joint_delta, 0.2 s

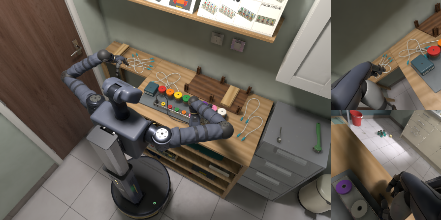R joints 92 56 -110 116 90 -100 -139, 396 -314 900, 26 -10 -96, -89 -40 -20, 10, tips 17 29 106, 18 65 108, 7 43 74, -10 40 66, -21 39 59. L joints 75 76 -40 131 81 -96 49, 420 308 1149, 0 0 -100, -100 0 0, 96, tips 15 12 123, 21 -106 124, 4 -106 125, -13 -107 122, -28 -104 102. Torso joints 696. Base. Camera -376 -529 2204, 49 31 -81, 50 -87 -3

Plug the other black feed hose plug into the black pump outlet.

R488497496494488511499501t500500500i500500500m500500500r500500500l500500499 B500500500
